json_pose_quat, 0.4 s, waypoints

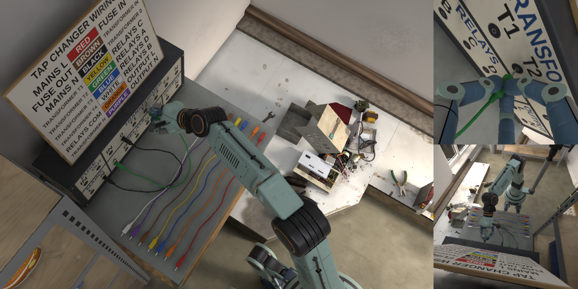R 691 -162 145, 73 0 -68, 34 -87 36, 5, tips 0 -13 145, 5 3 141, -11 8 146. Base. Camera 298 244 1246, 16 -36 -92, -84 -54 7
{"arm": {"position": [0.691, -0.162, 0.145], "rotation": [0.101, 0.887, 0.234, 0.385], "gripper": 0.005, "thumb": [0.000, -0.013, 0.145], "index": [0.005, 0.003, 0.141], "middle": [-0.011, 0.008, 0.146]}, "base": [0.000, 0.000, 0.000]}

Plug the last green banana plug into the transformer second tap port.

{"arm": {"position": [0.699, -0.162, 0.145], "rotation": [0.102, 0.887, 0.234, 0.386], "gripper": 0.000, "thumb": [0.000, -0.005, 0.142], "middle": [-0.004, -0.002, 0.141]}}
